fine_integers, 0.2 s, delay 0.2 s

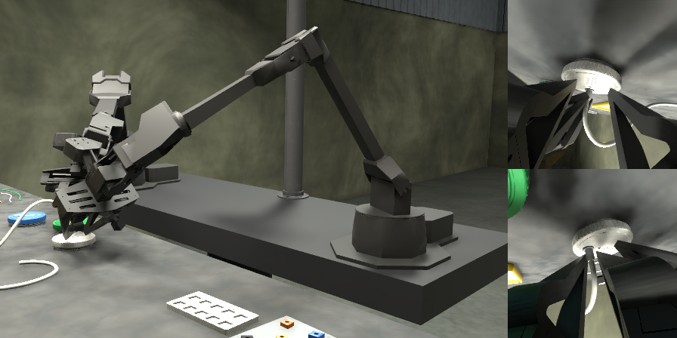R 490 65 38, 54 43 -72, -62 78 0, 12. L 489 97 32, 12 -70 -70, 99 16 0, 40. Camera 905 973 278, -69 -71 -14, -71 70 1
48960,6510,3777,-7973,22675,3138,1210,48915,9723,3163,15885,18691,-6638,4003

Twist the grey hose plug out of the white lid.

49166,6360,3781,-8105,22613,3113,0,49001,9684,3151,15838,18716,-6616,4000
